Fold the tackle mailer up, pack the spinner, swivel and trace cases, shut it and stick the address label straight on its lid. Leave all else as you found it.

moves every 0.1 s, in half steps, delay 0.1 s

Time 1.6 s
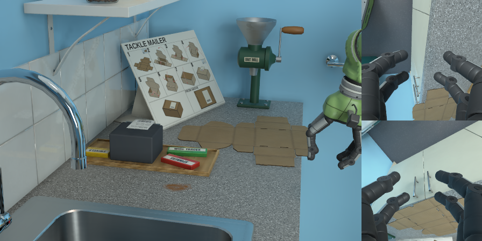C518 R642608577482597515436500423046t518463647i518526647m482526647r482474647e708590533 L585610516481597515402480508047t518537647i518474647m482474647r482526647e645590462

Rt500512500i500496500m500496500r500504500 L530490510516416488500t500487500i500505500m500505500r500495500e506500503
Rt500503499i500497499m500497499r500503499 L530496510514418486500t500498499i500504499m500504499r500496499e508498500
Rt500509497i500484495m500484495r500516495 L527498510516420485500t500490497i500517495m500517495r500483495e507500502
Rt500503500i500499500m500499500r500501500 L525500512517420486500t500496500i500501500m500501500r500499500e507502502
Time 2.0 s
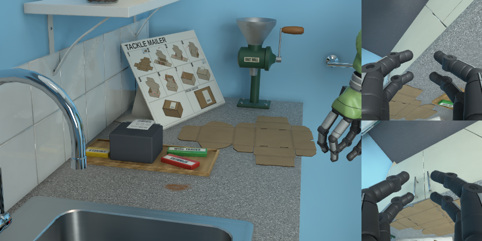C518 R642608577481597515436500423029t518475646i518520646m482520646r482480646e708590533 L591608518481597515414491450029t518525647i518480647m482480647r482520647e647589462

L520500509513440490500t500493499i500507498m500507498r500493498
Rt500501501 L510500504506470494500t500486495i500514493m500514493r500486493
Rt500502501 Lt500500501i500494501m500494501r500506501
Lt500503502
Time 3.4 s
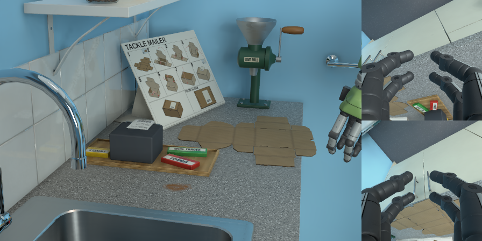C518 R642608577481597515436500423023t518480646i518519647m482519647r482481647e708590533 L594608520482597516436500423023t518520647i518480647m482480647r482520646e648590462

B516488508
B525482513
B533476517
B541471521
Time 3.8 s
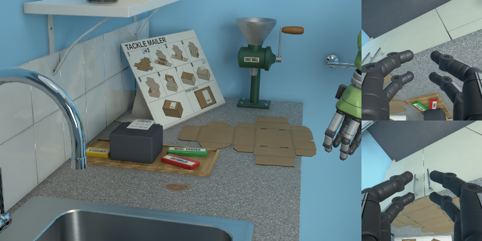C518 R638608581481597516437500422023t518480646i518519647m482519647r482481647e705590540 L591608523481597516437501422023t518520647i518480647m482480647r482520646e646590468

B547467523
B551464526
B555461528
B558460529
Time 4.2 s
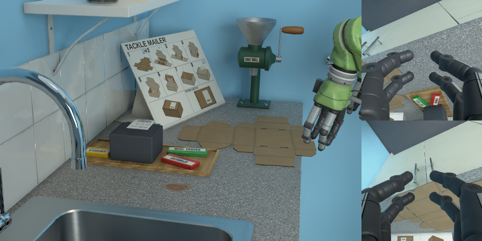C518 R625608600480597514443500418023t518480646i518519647m482519647r482481647e695590562 L582608538481597514442500418023t518520647i518480647m482480647r482520646e641590486

B559459530
B559459530
B557459529
B555462527
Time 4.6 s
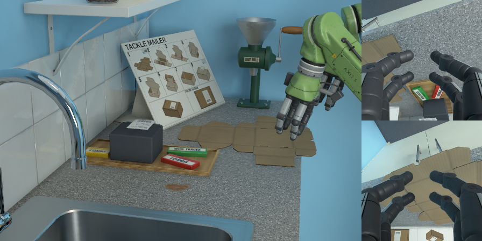C518 R606608620479597512450500413023t518480646i518519647m482519647r482481647e679590589 L569608556480597512450500414023t518520647i518480647m482480647r482520646e632590508

B551464526
B546468524
B539472520
B532477516
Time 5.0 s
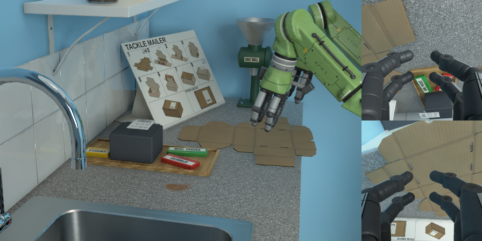C518 R588608638478597510457500410023t518480646i518519647m482519647r482481647e664590611 L556608571479597510456500410023t518520647i518480647m482480647r482520646e623590527

B524482512
B516488509
B507495504
hold
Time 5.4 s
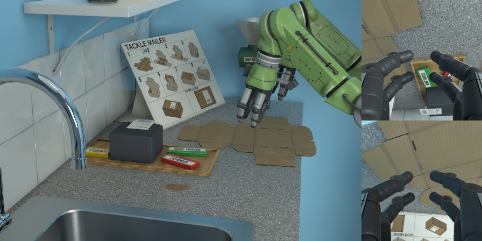C518 R579609646478597509460500408023t518480646i518519647m482519647r482481647e655590622 L549608578478597510460500408023t518520647i518480647m482480647r482520646e617590537

hold
R460516519499486496500 L499518548499486496500e481494527
R416538545499472490500e417490533 L493538605497472491500e461490555
R393550556497468489500e405484537 L485550631497468489500e455488569
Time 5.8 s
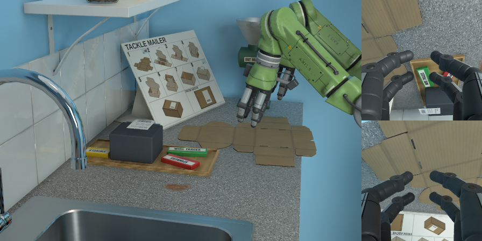C518 R574610647479598508466500406023t518480646i518519647m482519647r482481647e646589626 L549610583479598508466501406023t518520647i518480647m482480647r482520646e613589542

R396554548497472491500e447488520 L480552626497472489500e451498573
R408554528497480491500e464486515 L476554604499480490500e448506570
R418552504497488489500 L472554583499488490500
R425554480499494487500 L462558562500494489500
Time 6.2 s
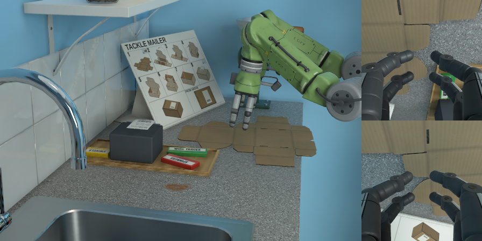C518 R556621656485599503482500402023t518480646i518519647m482519647r482481647e634585630 L545621605486599502482499402023t518520647i518480647m482480647r482520646e605588554

R433558468497498489500 L453560549500498489500
R454556472499500493500 L461554532500500492500
R473542484500500497500 L480542517501500496500
R493530493 L496530504
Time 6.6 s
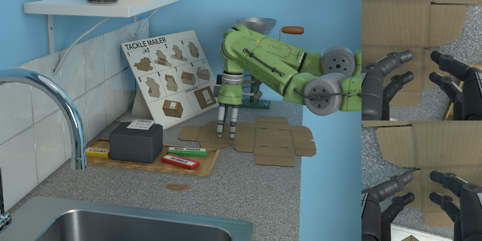C518 R542632652495600501484500401023t518480646i518519647m482519647r482481647e620582632 L537632616494600500484499401023t518520647i518480647m482480647r482520646e595588564

R503520497 L501520499
R506510497 L504512496
hold
Ri500502501
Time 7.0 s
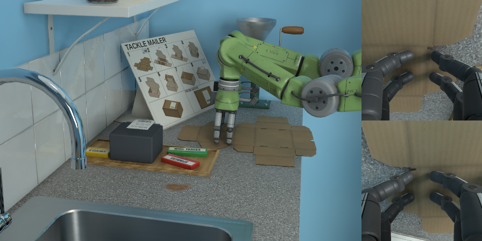C518 R541636651494600501484500401022t518480646i518518646m482519647r482481647e619584631 L536636617494600501484500401023t518520646i518480646m482480647r482520646e594589564

L501512499
R501506501i500503501 L501514499i500499501
R501488501 L501524499
R496472507496500499500t500499501 L503534497
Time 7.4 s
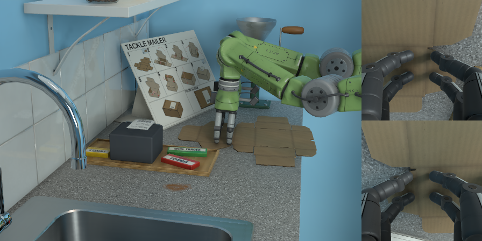C518 R541636651495600501484500401022t518480646i518519646m482519647r482481647e619583631 L536636617494600501484500401023t518520646i518481646m482480647r482520646e594589564

R475470532480500500500 L503536497
R455484557465500498500i500499500 Lt500500501i500499501m500502500r500499500
R456498573465500498500i500499500 L503536497t500496499i500506499m500507498r500493498
R476508570482500498500 Lt500492498i500512497m500513496r500487496
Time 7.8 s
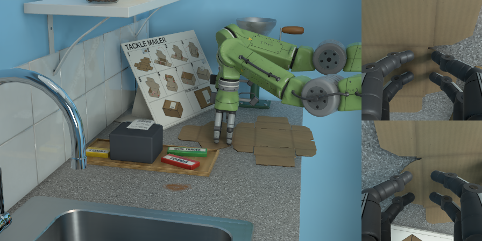C518 R538632656496599489484488402025t518479647i518521647m482520647r482481647e612577639 L536636617494600501484500401023t519520646i518481646m482480647r482520646e593589565

R495516552 L503536494t500488497i500516495m500516494r500484494
R501520524 Lt499486496i500517494m500516493r500485494
R500518503 Li500510496m500509496r500491496
R497514497500500500500 Lt499505504i500485505m500486504r500513504
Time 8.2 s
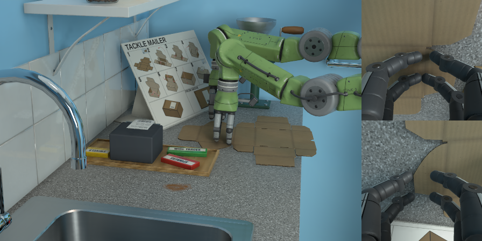C518 R535634666497598480484480403024t518479647i518520647m482520647r482481647e607571647 L535637616495600499484499401005t519516643i518495641m482494642r482507642e593589565

R497508494497500500500 Lm500486505r500514505
R499504493494500500500t500501499 Lt499513508i500483506
R499504487493500501500r500499500 Lt499514507i500484505m500489503r500509503
R497504483493500501500 Lt499514507i500485505m500490503r500508503
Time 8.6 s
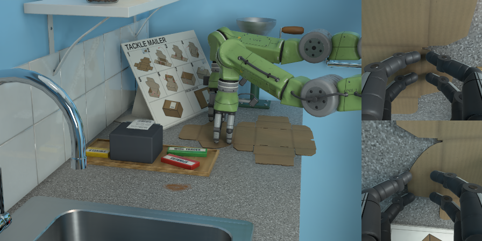C518 R535635665496598479484479404025t518479647i518520647m482520647r482481646e607572647 L536637617495600501484500401009t519514643i518489643m482486645r482515645e593589565

R496500482492500500500 Lt499514506i500486504
R497492483492500500500t500506499 Lt499514506i500487504m500494501r500505501
R497484483t500509498 Lt499515506i500487504m500495501r500504501
R496474479493500501500t501512498 Lm500496501
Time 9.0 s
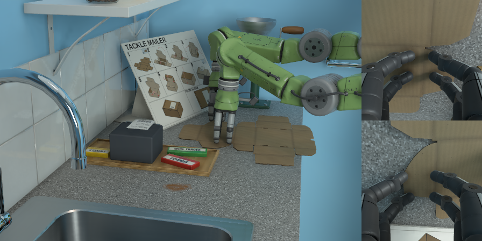C518 R534635664496597475485475404032t518472648i518520647m482520647r482480646e607571647 L536636618495600501484500401018t518516645i518482645m482479647r482520647e593589565

R496470473490500501500t501514497 Lt499516505i500488504m500498501
R495468466486500500500t501518496 Lm500500501r500498500
R494472456483502500500t500521495 Lt499517505i500488504m500501500r500497499
R489476446482502501500t500523494 Lm500502500
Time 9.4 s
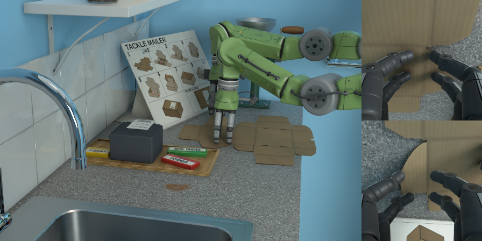C518 R534627661494595470485470406035t519469649i518520647m482520647r482480646e607569647 L536636618495600501484500401022t518519647i518481646m482476648r482523648e593589565

R491492436483500500500t500524493 Lt499514504m500503499
R490510429486500500500t501522493 Lm500503499
R491532439t501511497 Lt499511503
R489530463t500493503
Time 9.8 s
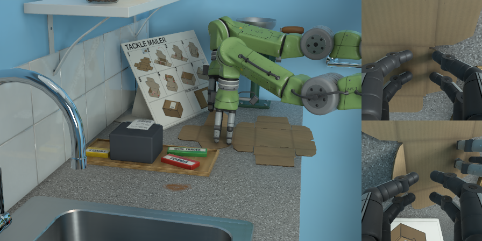C518 R533625650494593463486463408012t518491642i518520647m482520647r482481646e607570644 L536636617495600501485500401027t518522647i518479647m482478647r482521647e593589565

R496538482t500487505 Lt499511503m500501500
R497538491 Lt500510503i500492503
R497534497t500493502 Li500492502
R497528497 Lt500509502i500492502
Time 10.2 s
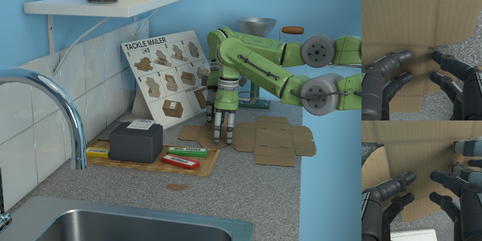C518 R531631645493592462485461409021t519483646i518520647m482520647r482480646e607575642 L536636617495600501485500401027t518521647i518478647m482480647r482521647e593589565

R499520499 Li500492502
Lt499508502i500493502
R499508499 Lt499507503i500493503
Rt500498501
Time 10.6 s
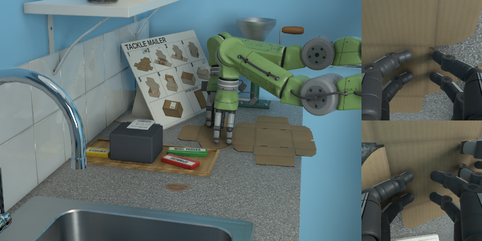C518 R531635645493592462485461409022t519482646i518520647m482520647r482480646e607576642 L536636617495600501484500401027t518522646i518479646m482480647r482521647e593589565

R499506499t500497501 Lt500506503
R499492499 Li500494503
R499470499 Lt500505502
R497452500 Li500495503
R499452504 Lt499504502
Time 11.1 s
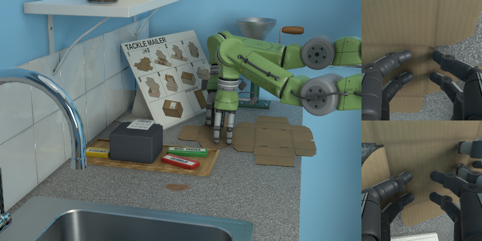C518 R531632645493592462485461409024t519480647i518520647m482520647r482480646e607575642 L536636617495600501484500401027t518521647i518478646m482480647r482521647e593589565

R502464525509500497500t500501500
R508480562518500496500e497466514 Li500495503e511524492
R511494586526500495500 Lt500503502i500496503
R513506591523500495500
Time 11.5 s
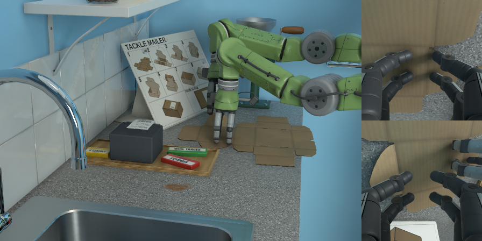C518 R532625651494594468485467407024t519480647i518520647m482520647r482480646e607570643 L536636617495600502484501401027t518521646i518478647m482480647r482521647e593589565

R510522571518500496500 Lt500502502
R505538545511500497500 L503538492
R501546521507500499500 Li500497503
R498540507 Lt499501502
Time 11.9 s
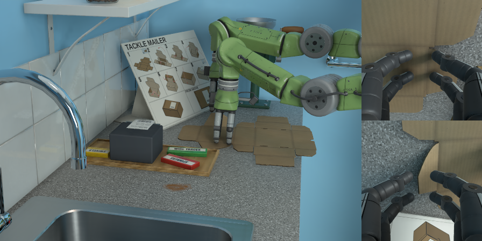C518 R535628666496598480484479403023t519480647i518520647m482520647r482480646e607568647 L536636617495600502484501401027t519521647i518479647m482480647r482521647e593589565

R497532500
R496524496499500501500
R496516493496500501500 Lt499501501i500498502
R497508489494500500500 Lt499500501
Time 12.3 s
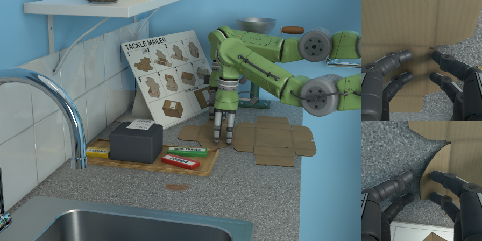C518 R535635667496598481484480403023t519480647i518520647m482520647r482480646e607571647 L536636617495600502484501401026t518521647i518479647m482480647r482521647e593589565

R496504487494500500500
R496502484493500501500m500501500
R495496486493500501500 Li500499502
R496488490494500500500
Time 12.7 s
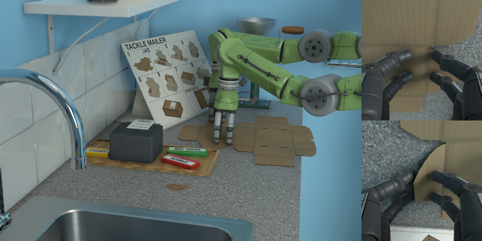C518 R535636664495597476484475404023t519480647i518520647m482520647r482480646e607572647 L536636617495600502484501401026t518521647i518479647m482480647r482521647e593589565

R494480491494500500500 Lt500499501
R496474490494500500500
R496470484493500501500 Lt500499500i500500501
R495468477490500501500
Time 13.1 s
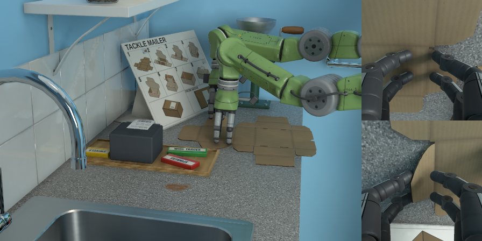C518 R534632662495596473484472405024t519480647i518520647m482520647r482480646e607570648 L536636617495600502484501401026t518521647i518479647m482480647r482521647e593589565

R493470470487500501500
R492472463486500503500 Lt499498501
R491484456489500503500 Li500501502
R489496449493500501500r500501500
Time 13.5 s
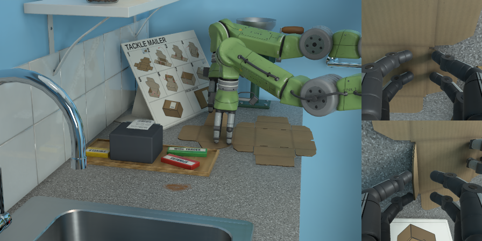C518 R533625655493593464485464408025t519479647i518520647m482520647r482479647e607570646 L536636617495600501484501401026t518521647i518479647m482480647r482521647e593589565

R489512452496500499500
R491532464t499502499 Lt500497500i500502501
R493542479r500501500
R496542490
